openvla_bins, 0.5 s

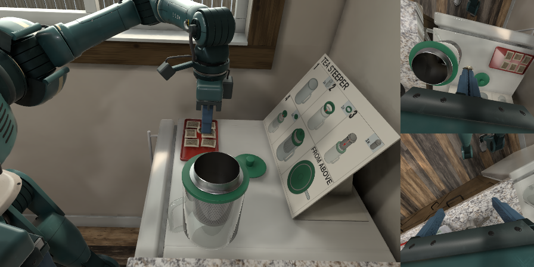R -191 206 283, -4 80 61, 29 -57 77, 110. L 14 -16 618, -4 80 60, 3 -60 80, 2. Base. Camera 592, 4 -79 -61

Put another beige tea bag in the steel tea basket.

128 128 128 128 128 128 255 142 166 72 129 129 129 0 128 128 128
